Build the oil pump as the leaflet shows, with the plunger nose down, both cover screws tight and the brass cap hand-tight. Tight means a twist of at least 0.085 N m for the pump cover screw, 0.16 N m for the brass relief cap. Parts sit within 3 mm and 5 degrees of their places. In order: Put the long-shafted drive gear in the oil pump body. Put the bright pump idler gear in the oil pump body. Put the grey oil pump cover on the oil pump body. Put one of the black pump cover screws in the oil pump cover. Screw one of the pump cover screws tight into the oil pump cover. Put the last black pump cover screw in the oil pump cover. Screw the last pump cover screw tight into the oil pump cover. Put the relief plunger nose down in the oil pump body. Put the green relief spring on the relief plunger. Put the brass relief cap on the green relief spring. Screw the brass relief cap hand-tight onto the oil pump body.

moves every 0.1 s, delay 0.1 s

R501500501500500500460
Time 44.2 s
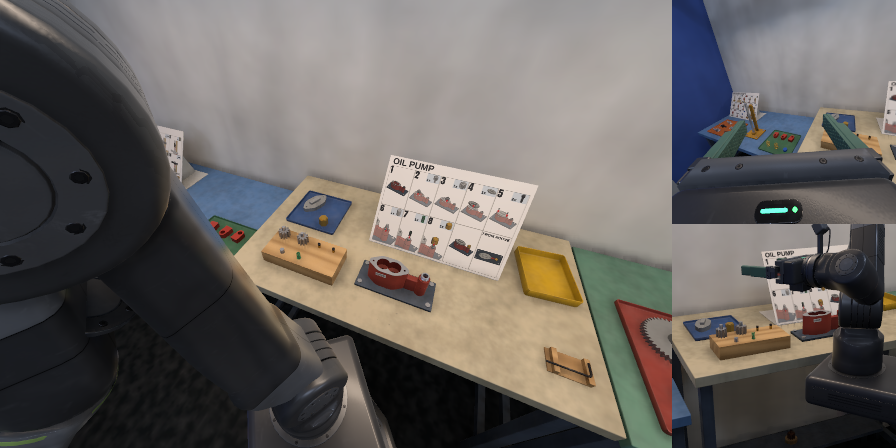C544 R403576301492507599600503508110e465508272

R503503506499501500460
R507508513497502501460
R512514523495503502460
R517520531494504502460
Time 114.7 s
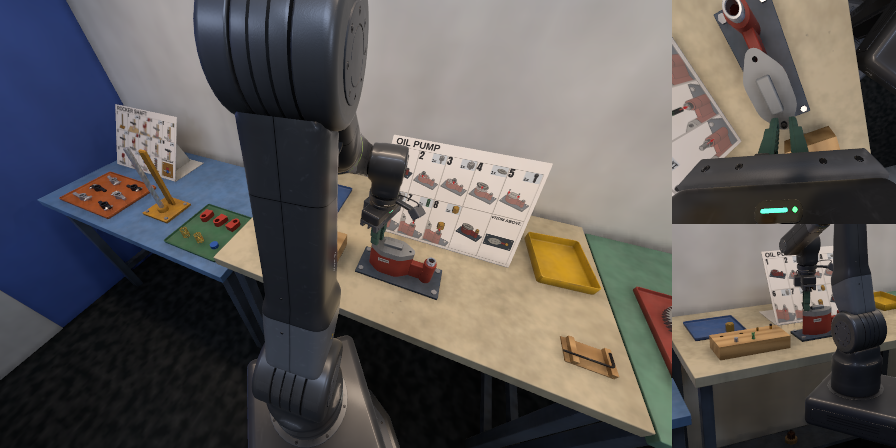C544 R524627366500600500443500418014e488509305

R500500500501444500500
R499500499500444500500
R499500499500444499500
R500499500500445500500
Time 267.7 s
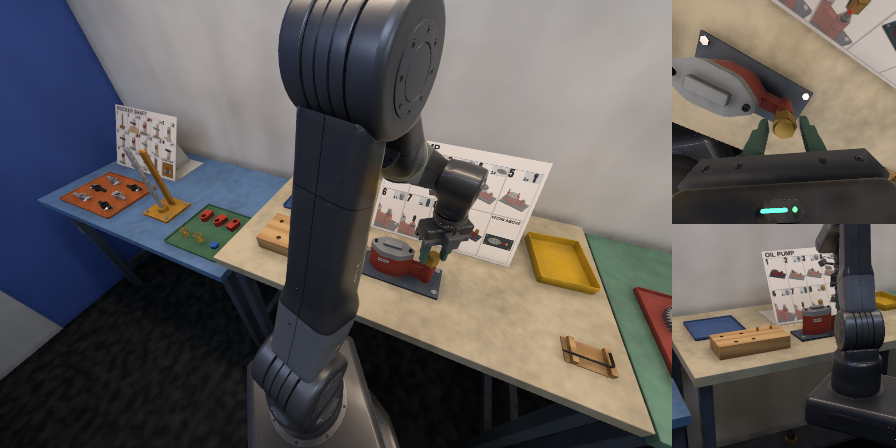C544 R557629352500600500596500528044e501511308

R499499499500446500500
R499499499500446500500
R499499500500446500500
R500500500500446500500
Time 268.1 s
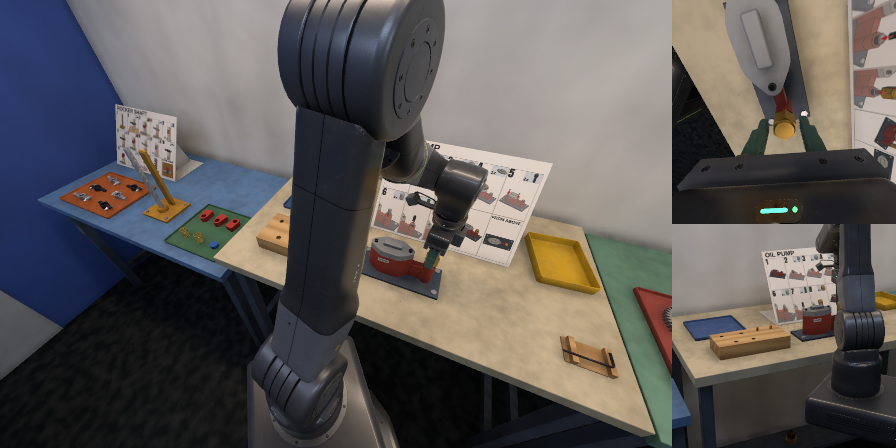C544 R557629352501600500537500593044e501511308

R500500500500446500500
R499499499500446500500
R499499500500446500500
R499499500500446500500
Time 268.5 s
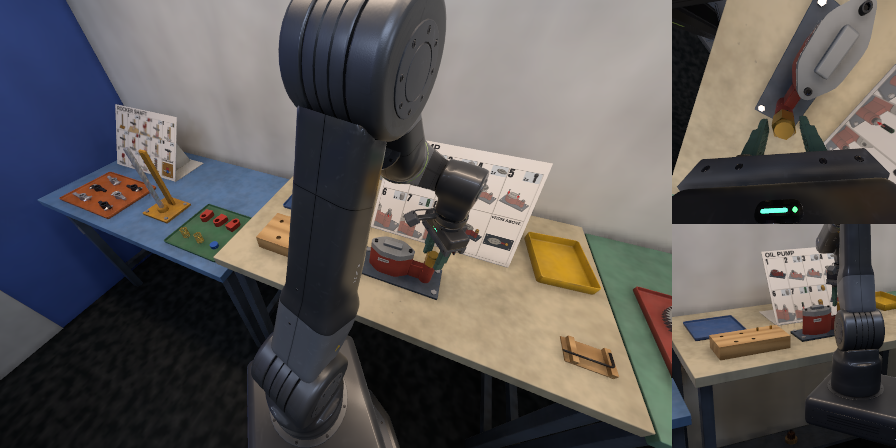C544 R557629352500600500468500595044e501511308

R499500500500446500500
R499500499500446500500
R499500499500446500500
R499499500500446500500
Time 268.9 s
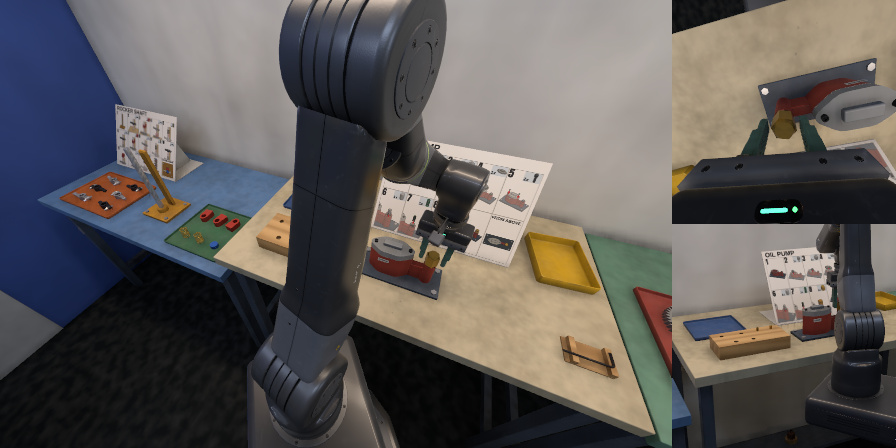C544 R557629352500600501410500543044e502511308

R499499500500446500500
R499499499500446499500
R499500499500446499500
R498500499500446500500
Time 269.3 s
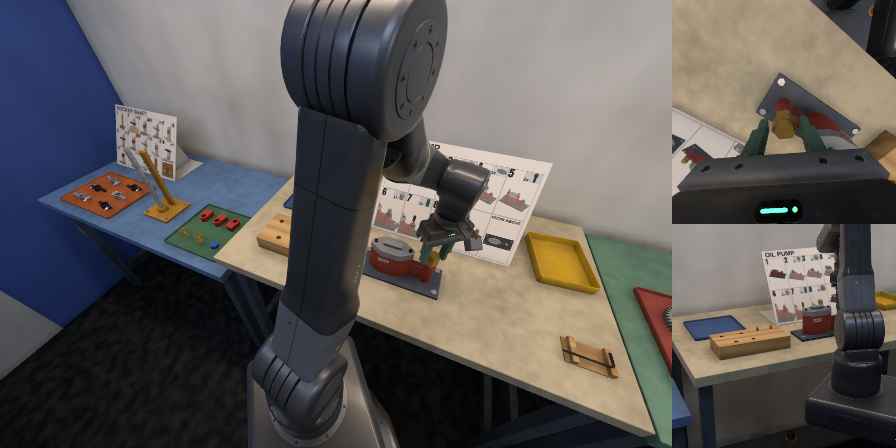C544 R557629352500600500407500464044e502511308

R499500500500446500500
R499499500500446500500
R499499500500446500500
R499499499500446500500
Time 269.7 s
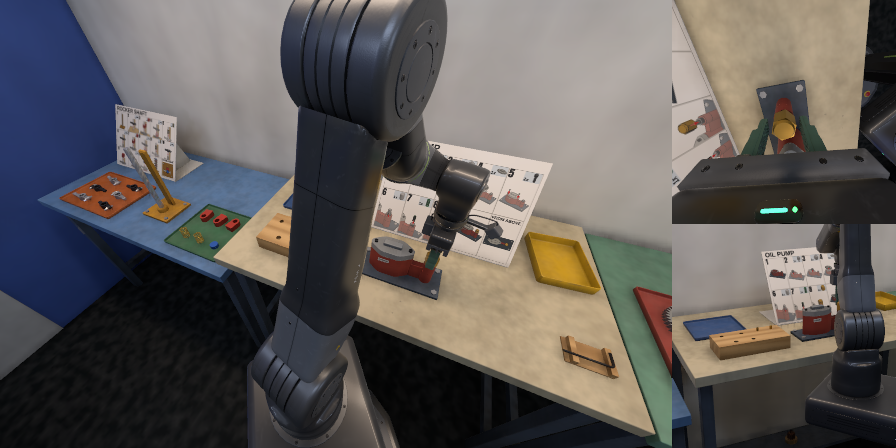C544 R557629352499600500471500404044e502511308

R499500499500448500500
R499500499500466500500
hold
R499499500500498500500
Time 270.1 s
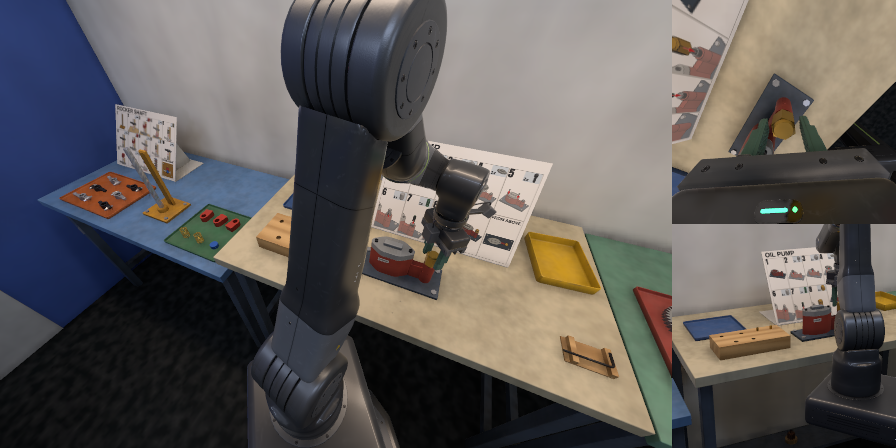C544 R557629352499600499530500405044e502511308

hold
hold
R499500499500500499460
R499500499500500499460
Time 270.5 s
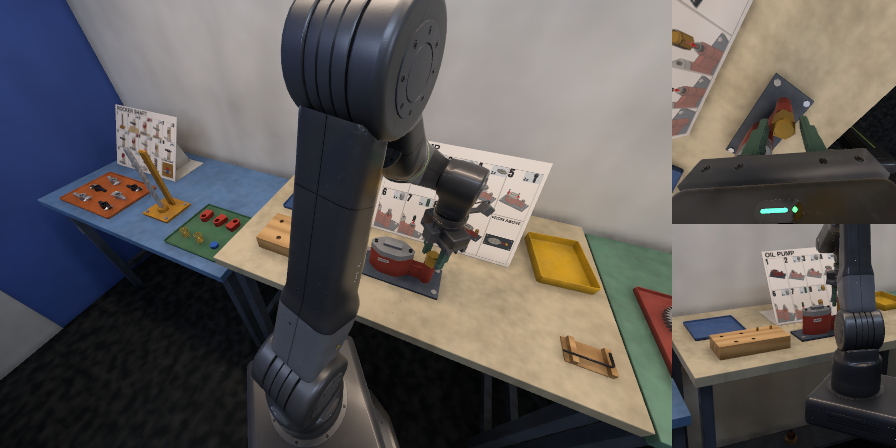C544 R557629352499600499530500405044e502511309

R499499500500500500460
R499499500501500500465
R500499500501503500500
R500499500500521500500
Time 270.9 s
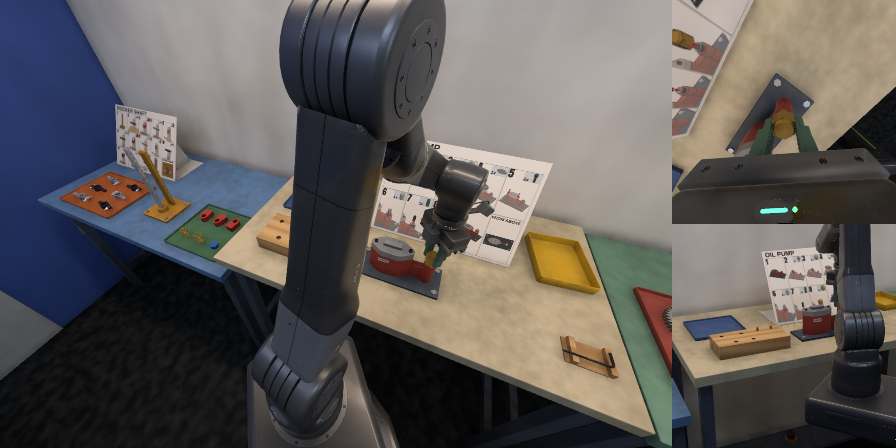C544 R557629352500600500530500405030e501511308

R500499500500541500500
R500499499500552500500
R499499499500554500500
R499499499500554500500
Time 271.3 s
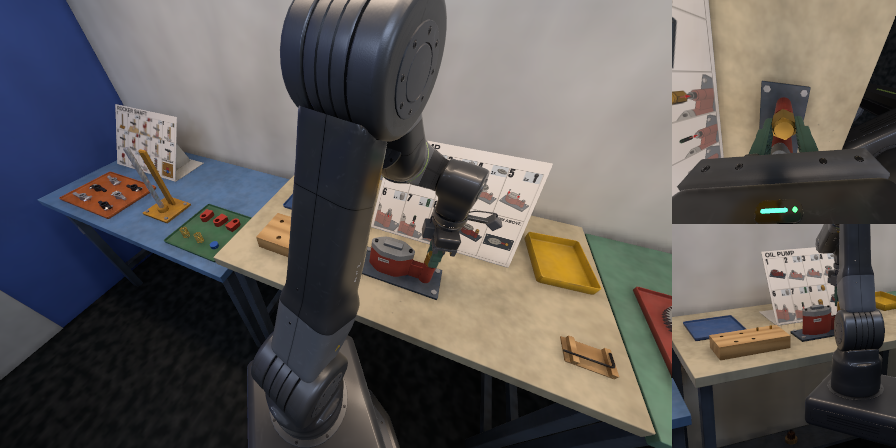C544 R557629352500600500471500404030e502511308

R499499499500554500500
R499499499500554500500
R499499499500555500500
R499499499500555500500
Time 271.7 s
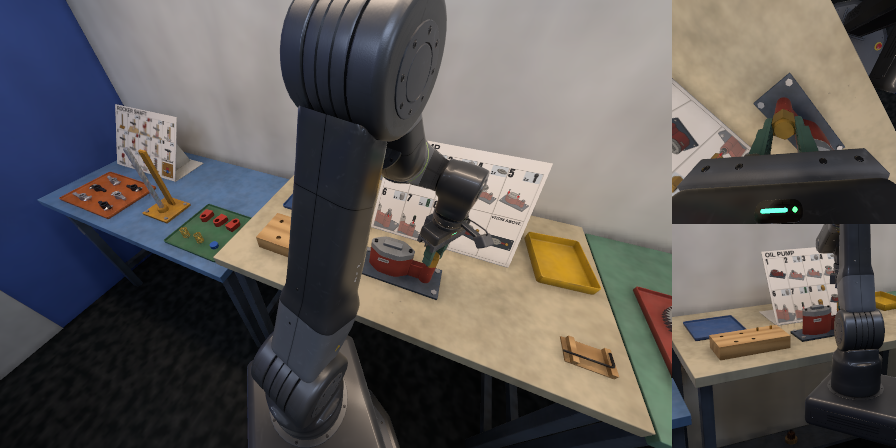C544 R557629352500600500411500455030e502511308

R499499499500554500500
R499499499500554500500
R499499499500554500500
R499499499500554500500
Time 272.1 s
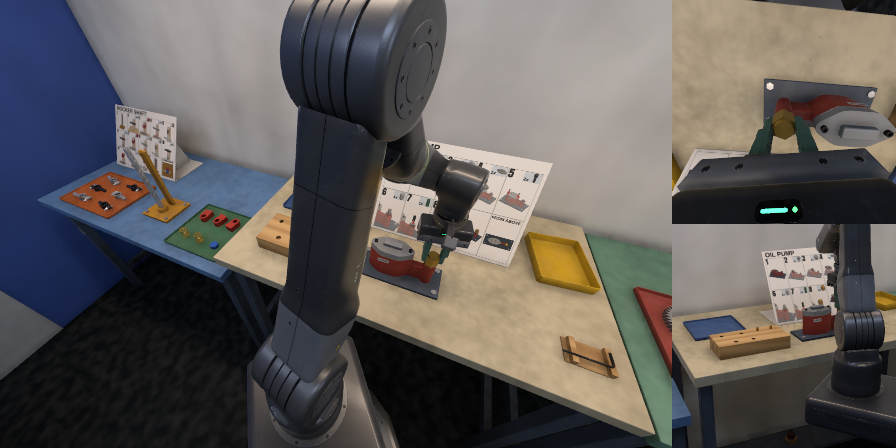C544 R557629352500600500406500533030e501511308

R499499499500554500500
R499499499500554500500
R499499499500554500500
R498499499500554500500
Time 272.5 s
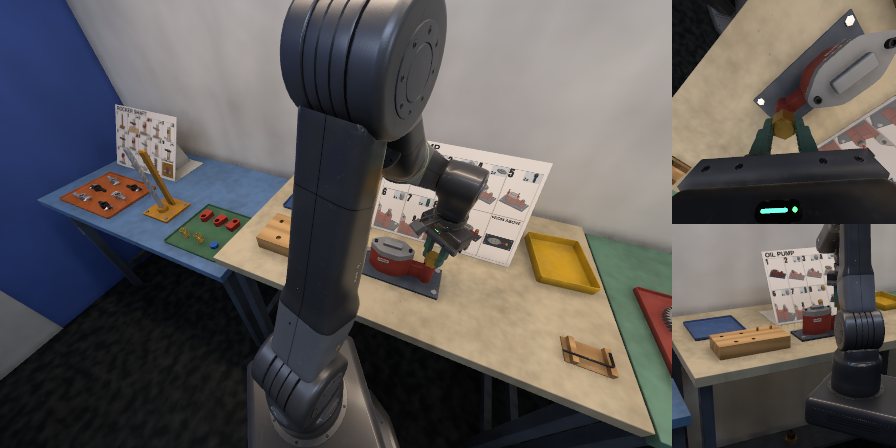C544 R557630352500600500458500591030e501511308

R498499499500554500500
R498499499500554500500
R498499499500554500500
R498499499500554500500
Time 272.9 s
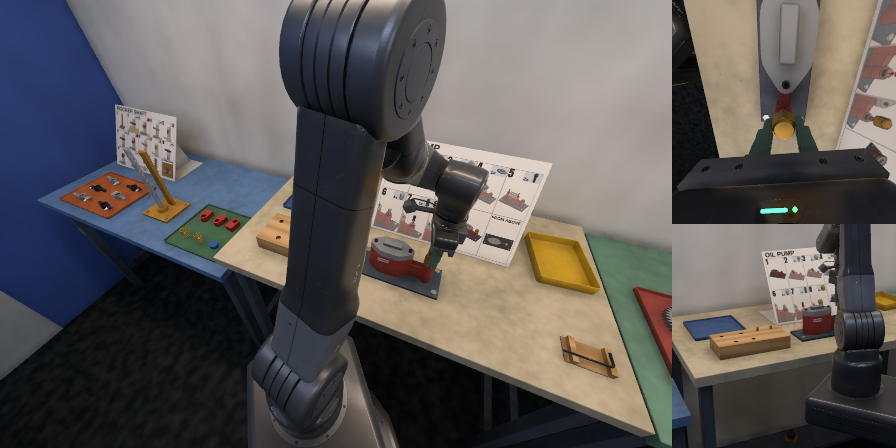C544 R557630352500600500537500593030e501511308

R498499500500554500500
R498499500500554500500
R499499500500554500500
R499499500500554500500
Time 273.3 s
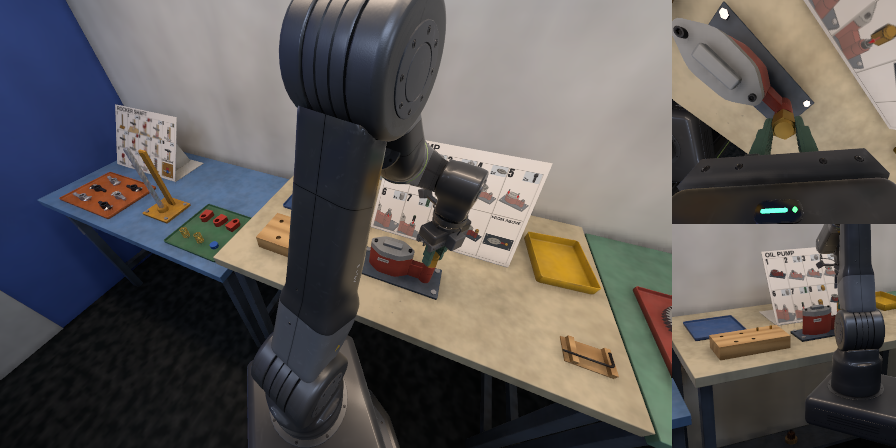C544 R557630352500600500592500538030e501511308

R499499500500552500500
R499499500500534500500
R499499500500513500500
hold
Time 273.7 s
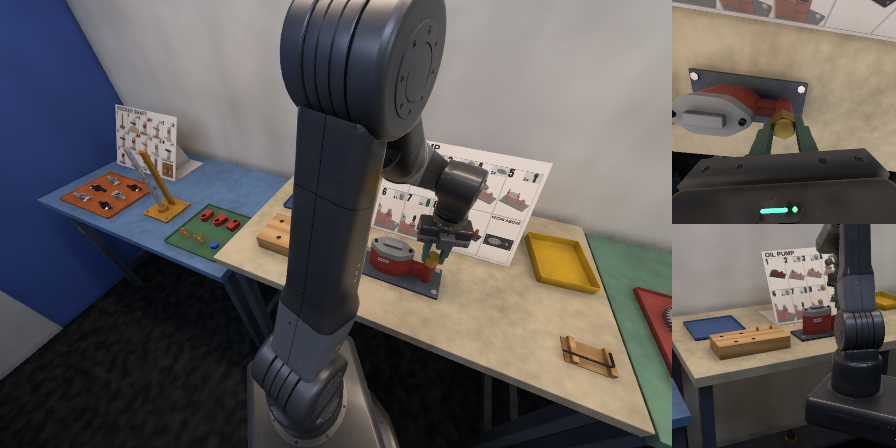C544 R557630352500600500598500479030e502511308

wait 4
R499498500
hold
hold
R499498500500500500515
R499498500500500500513
hold
hold
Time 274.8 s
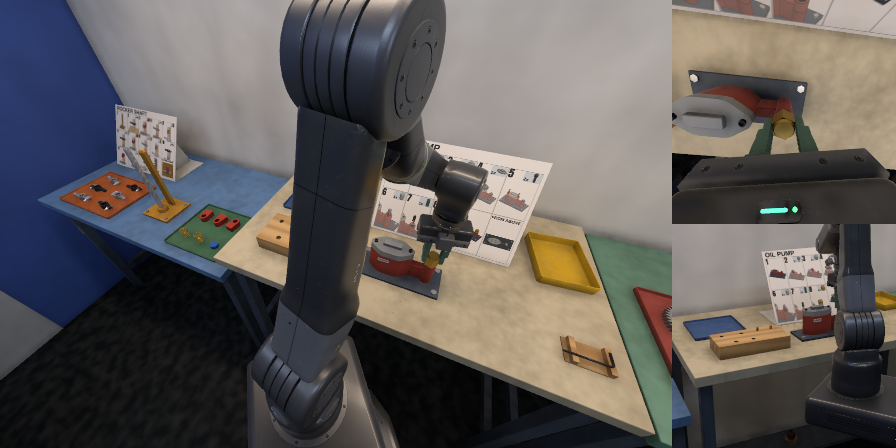C544 R557629352500600500598500479043e501511308

hold
hold
R499500499500490500500
R499500499500469500500
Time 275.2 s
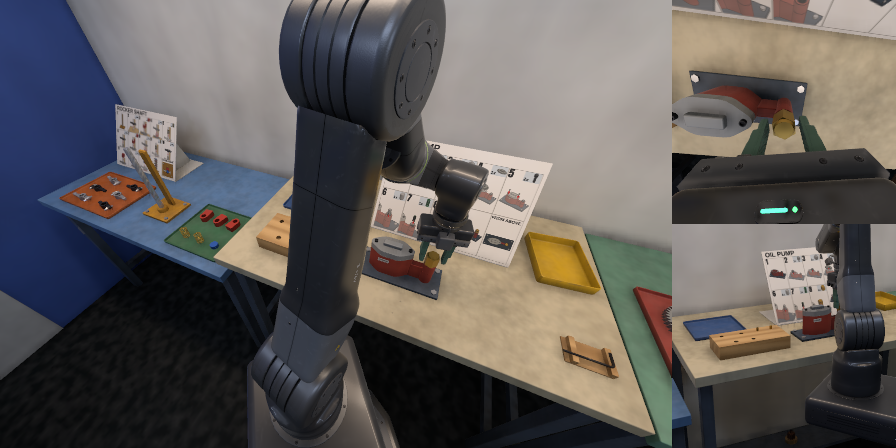C544 R557629352500600500598500480043e501511308

R499500499500453500500
R499499500500447500500
R499499500500446500500
R499499500500446500500
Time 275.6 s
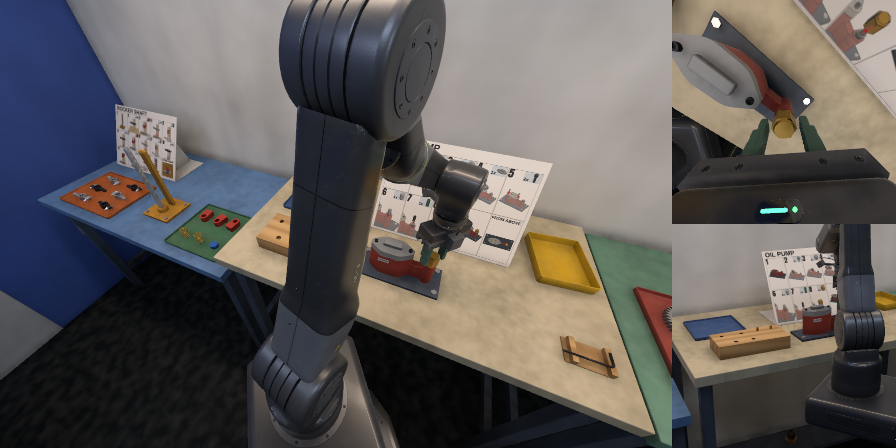C544 R557629352500600500583500555043e501511308

R499500499500446500500
R499500499500446500500
R499499500500446500500
R499499500500446500500
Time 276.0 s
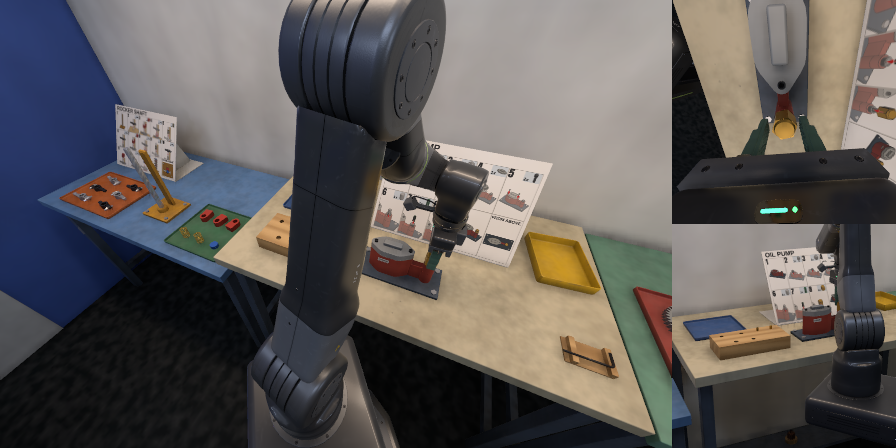C544 R557629352500600500528500596043e501511308

R499499500500446500500
R499500499500446500500
R499500500500446500500
R499500500500446500500
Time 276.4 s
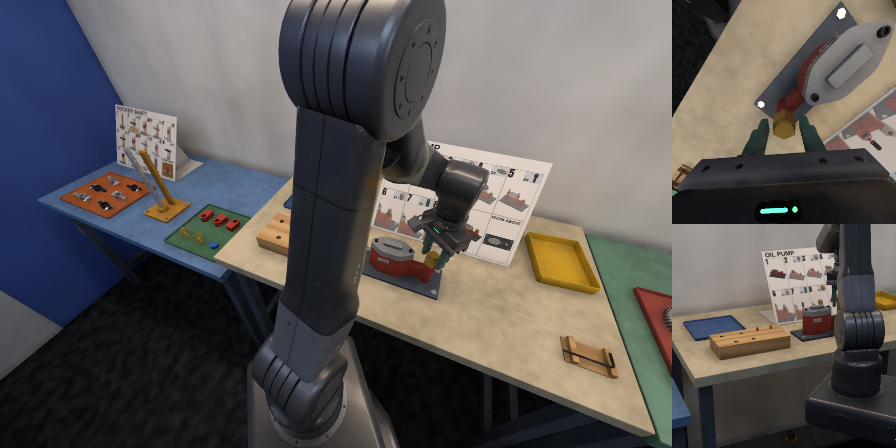C544 R557629352500600500450500586043e501511308

R499499500500446500500
R499499499500446500500
R499499499500446500500
R499499499500446499500
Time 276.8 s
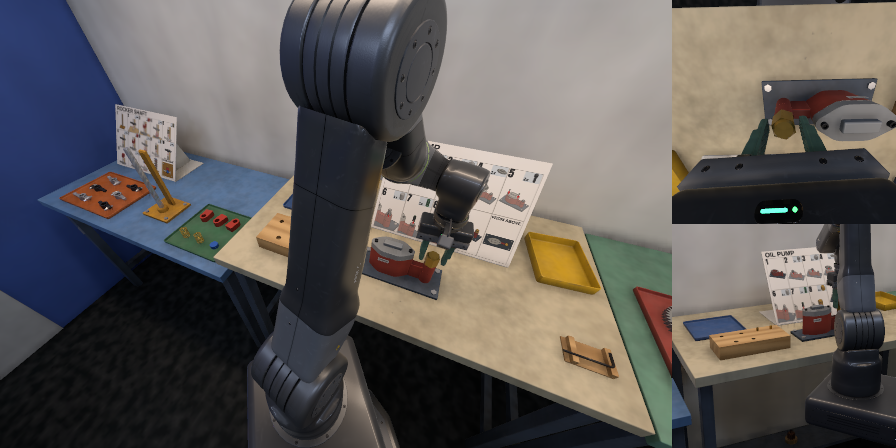C544 R557629352499600500403499524043e502511308

R499500500500446499500
R499500500500446500500
R499500500500446500500
R499499499500446500500
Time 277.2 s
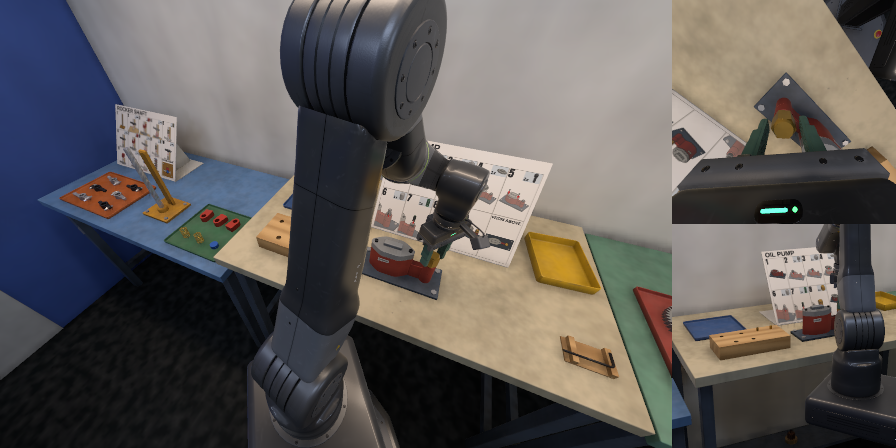C544 R557629352500600500421500438043e502511308

R499499499500446500500
R500499499500446500500
R499500500500446500500
R499500500500446500500
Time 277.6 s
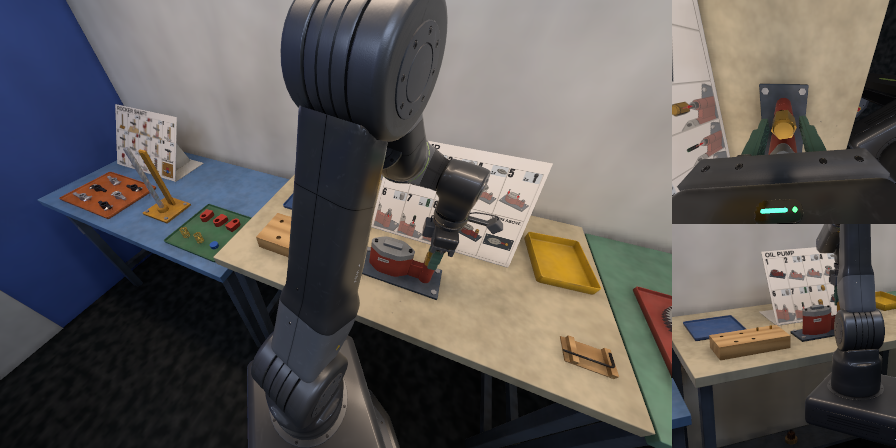C544 R558629352499600500480500402043e502511308

R499499499500456500500
R499499499500477500500
hold
hold
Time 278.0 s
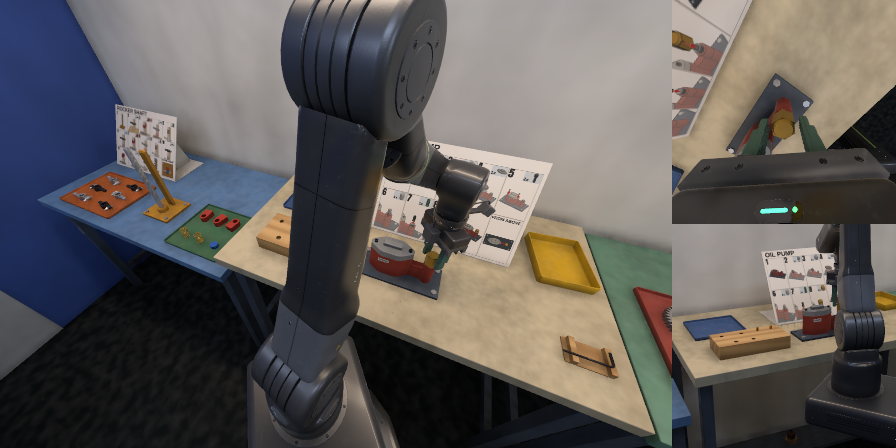C544 R557629352499600499530500405043e502511308

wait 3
R499500499
hold
hold
R499499500500500500460
R499499500500500500460
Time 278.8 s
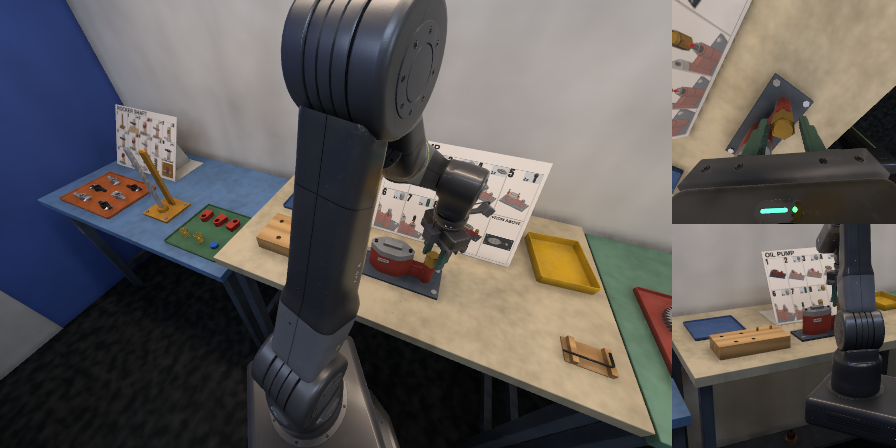C544 R557629352499600499530500405043e502511308

R499500500500500500460
R499500499500500500469
R499500499500502500500
R499500499500521499500
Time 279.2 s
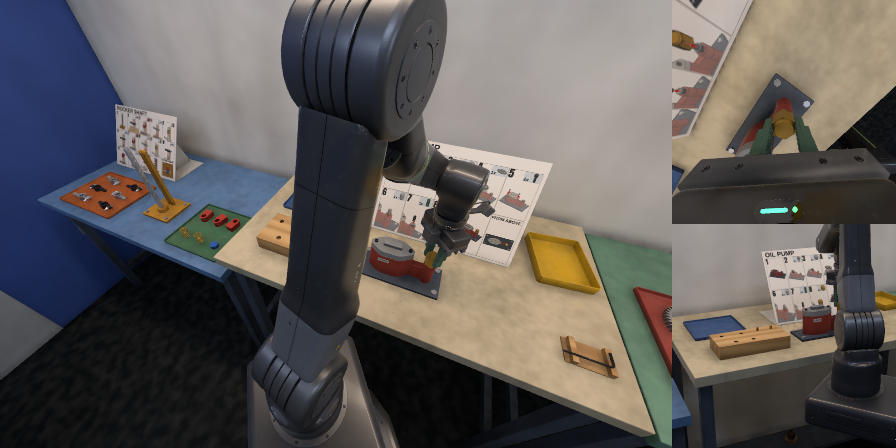C544 R557629352499600499529500404030e502511308

R499500499500542499500
R499500499500553500500
R499500499500556500500
R499500499500556499500
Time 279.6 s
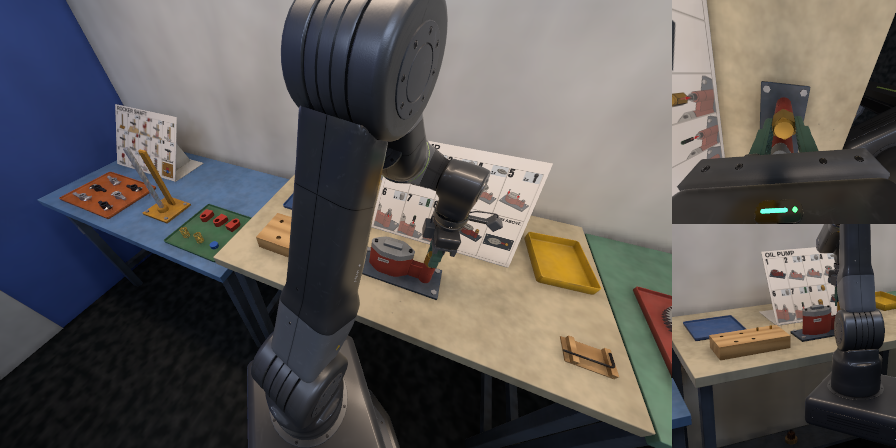C544 R557629352499600500469500405030e502511308

R499500499500556500500
R499500499500556500500
R499500499500555500500
R499500499500555500500
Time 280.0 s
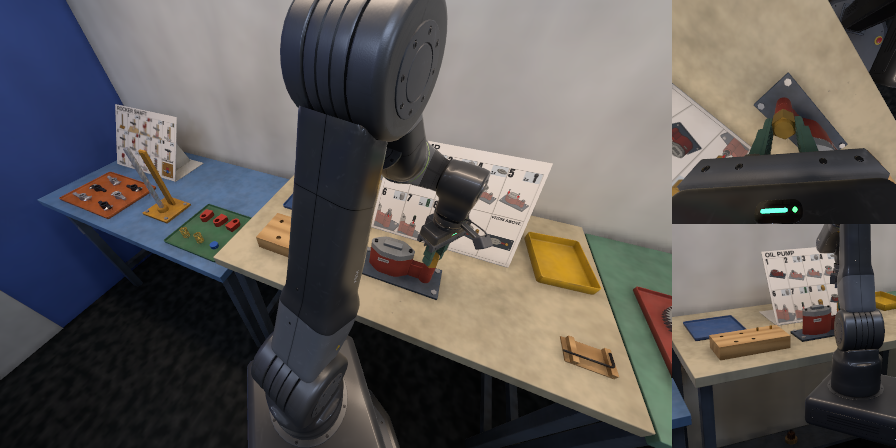C544 R557629352499600501409500459030e502511308

R499500499499556500500
R499500498499556500500
R499500498500556500500
R499500498500556500500
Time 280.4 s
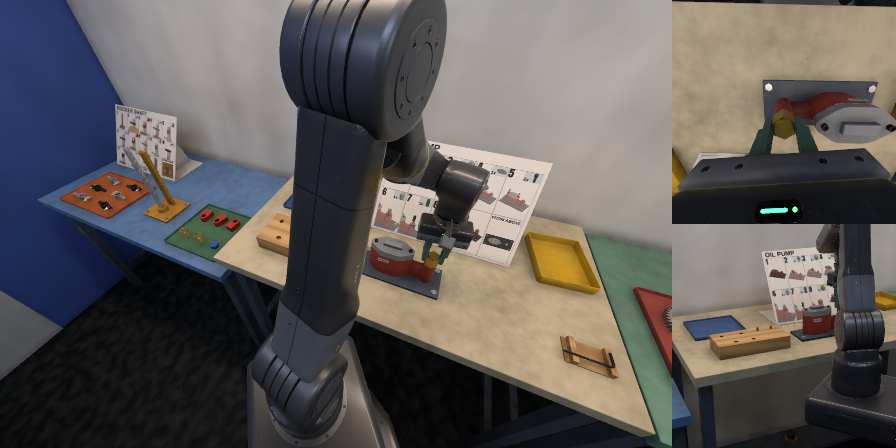C544 R557629352500600501413500549030e501511308

R499500499499556500500
R499499499500556500500
R499499499500555500500
R499499499500555500500
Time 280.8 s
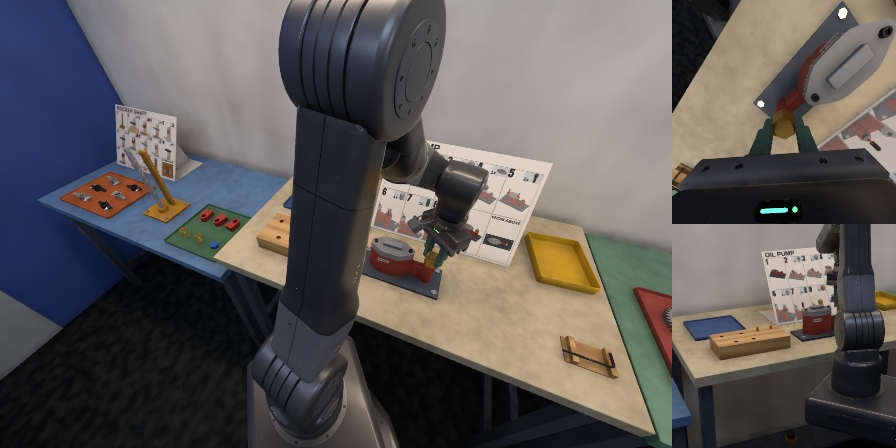C544 R557629352500600501467500594030e501511308

R499499499500556500500
R499499499500556500500
R499499499500556500500
R499499499500556500500
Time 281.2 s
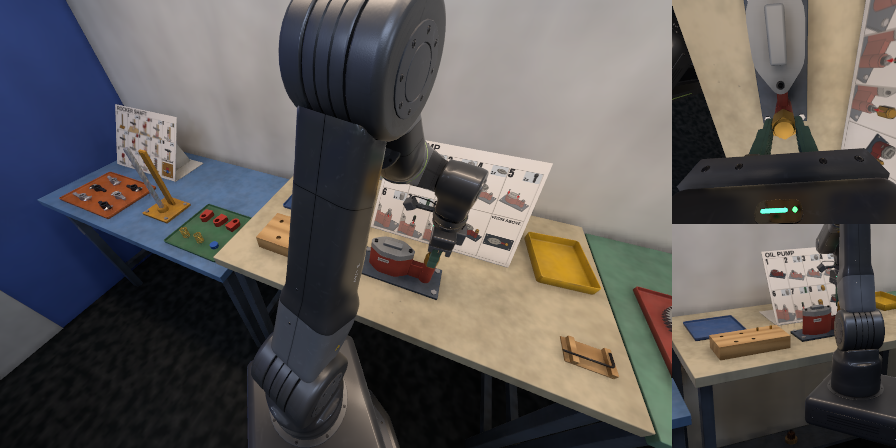C544 R557630352501600500547500588030e501511308

R499499499500553500500
R499499499500535500500
R499499499500515500500
hold
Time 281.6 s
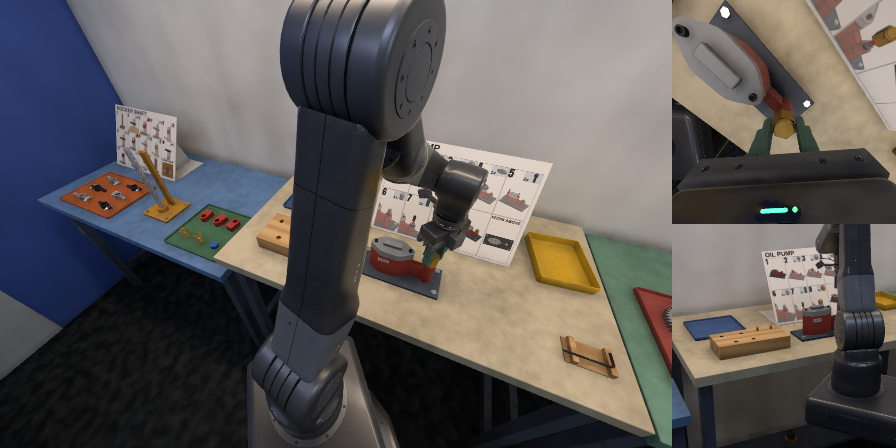C544 R557630352500600499589500546032e501511308

hold
R499499499500503500512
hold
hold
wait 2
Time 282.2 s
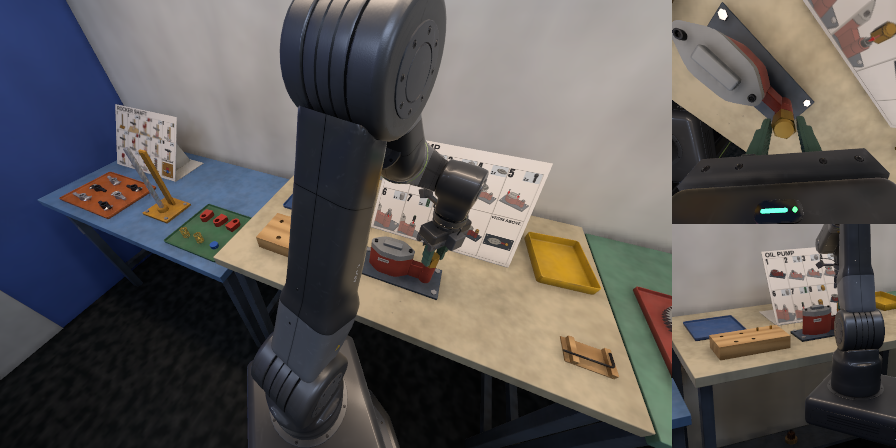C544 R557630351500600499589500545043e502511308

hold
R499492500
R498482499501501500500
R496474497504502502500
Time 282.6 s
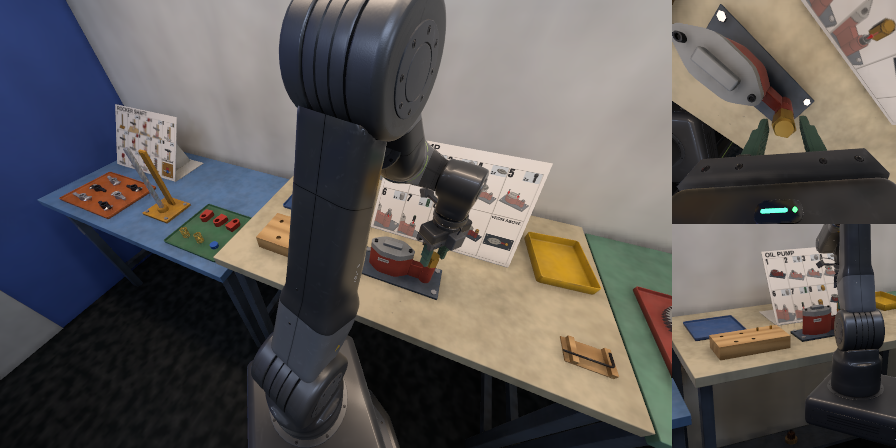C544 R557628351500600499590500544043e501511308

R493471495507505503500
R490477493512509505500
R486486490517512506500
R486491488519513506500
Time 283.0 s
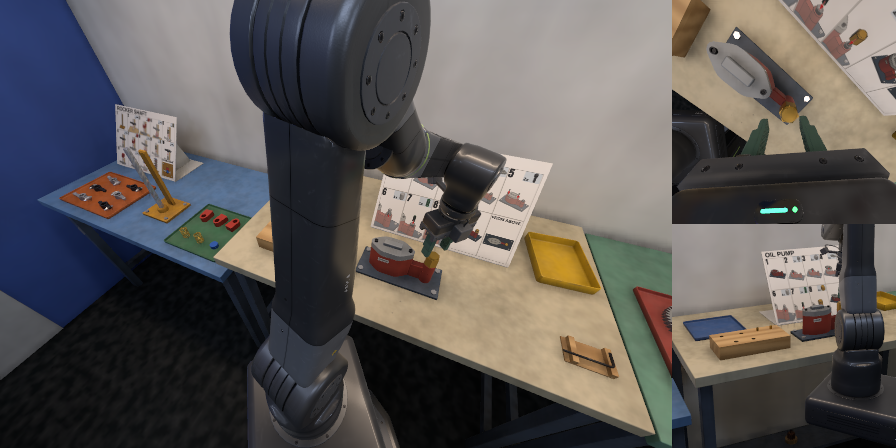C544 R554617349495599514594500534043e493507295

R485493488520513506500
R486494489520513505500
R487494489520513503500
R487493488520513502500
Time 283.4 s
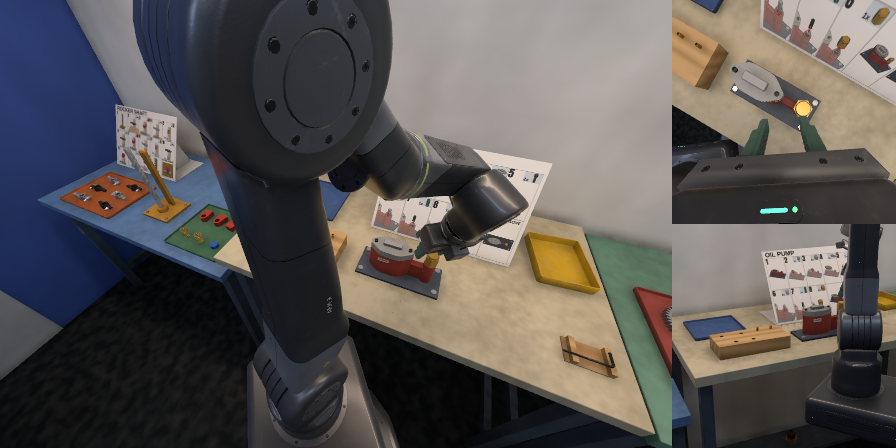C544 R549615345493591540598500518043e486506287

R488493488520513502500
R489494489518511501500
R491495491515510500500
R493496494511507499500
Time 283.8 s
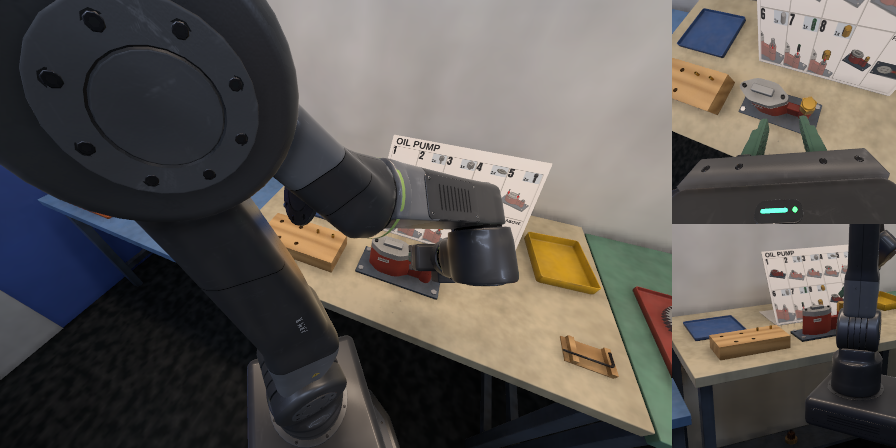C544 R545612340501576565600500499043e476506281

R496497496507505499500
R498498498504502500500
hold
hold
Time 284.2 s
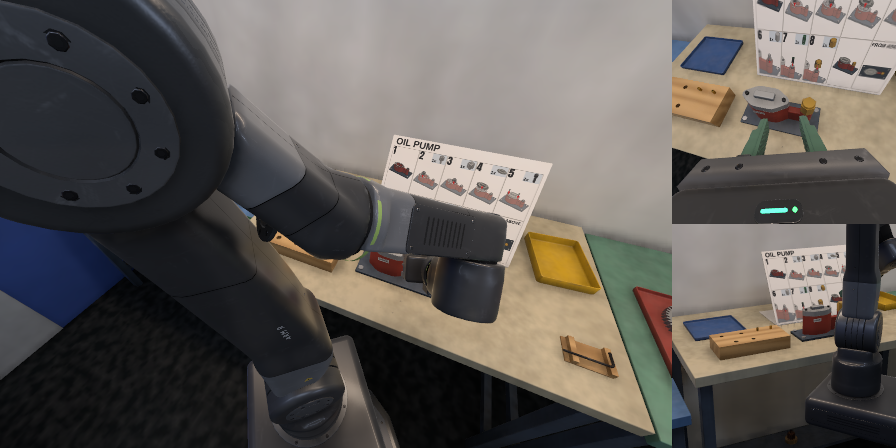C544 R543610338507567574600499491043e471507280

hold
hold
R499501501
hold
hold
